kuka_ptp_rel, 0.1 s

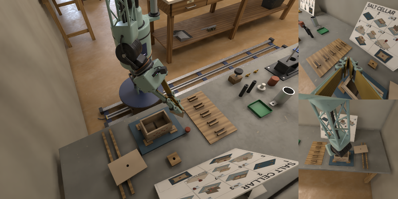R joints 19 40 127 -69 -35 19, 781 -73 952, 54 38 -75, 56 -83 -1, 7. Torso joints 155. Camera 1120 -336 1575, -57 21 -79, 43 90 -7

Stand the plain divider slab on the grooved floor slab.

PTP_REL {A1 0.12, A2 -0.51, A3 1.11, A4 5.26, A5 0.43, A6 -1.68}
GRIP(0.0)
